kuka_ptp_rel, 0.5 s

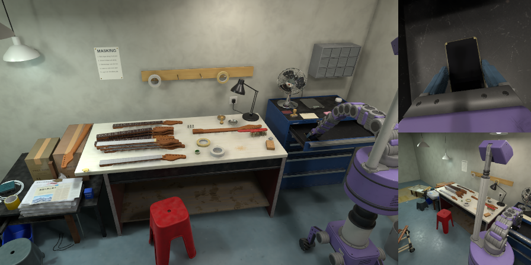R joints -4 31 4 13 26 1 151, 787 -13 0, 56 0 -83, 0 -100 1, 79. Torso joints 171. Base. Camera -1053 1256 1256, 85 -11 -52, -13 -99 0

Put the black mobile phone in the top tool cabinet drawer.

PTP_REL {A1 -1.09, A2 0.08, A3 0.72, A4 -0.15, A5 -0.42, A6 0.17, A7 0.16}
GRIP(93.5)
